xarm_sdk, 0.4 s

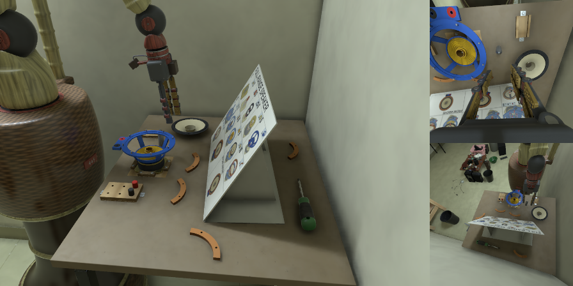R 417 153 128, 11 6 -99, -17 98 4, 48. Camera 828 -681 539, -26 83 -49, 95 30 -1
arm.set_servo_cartesian([417.2, 152.7, 127.7, 177.5, 6.6, -170.3])
arm.set_gripper_position(306)

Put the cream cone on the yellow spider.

arm.set_servo_cartesian([434.5, 249.1, 105.9, 176.8, 13.7, -161.0])
